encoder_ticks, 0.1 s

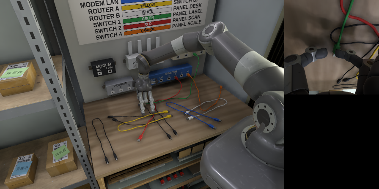R joints 31 78 49 67 -68 67 -166, 735 -23 17, -2 15 -99, -97 24 5, 16, tips 0 -22 157, 30 119 161, 0 18 158, -30 117 164. Torso joints 884. Base. Camera 2 438 711, 68 -44 -59, -56 -82 -4
2399,2940,2610,2808,1273,2814,159,16,0,-22,157,30,119,161,0,18,158,-30,117,164,884,0,0,2048

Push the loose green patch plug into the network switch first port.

2399,2940,2610,2808,1273,2814,159,10,0,-17,156,30,123,158,0,12,157,-30,123,158,884,0,0,2048
